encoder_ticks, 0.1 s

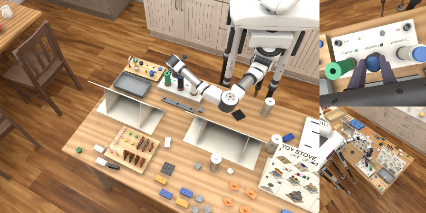R joints 28 91 81 102 66 90 68, 258 -467 1000, -37 13 -92, 34 94 0, 28. Torso joints 661. Base. Camera 1329 -351 2249, -55 -14 -82, -14 99 -8
2368,3082,2973,3203,2799,3072,2824,28,661,0,0,2048

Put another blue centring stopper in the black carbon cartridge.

2367,3080,2975,3204,2802,3070,2825,45,661,0,0,2048
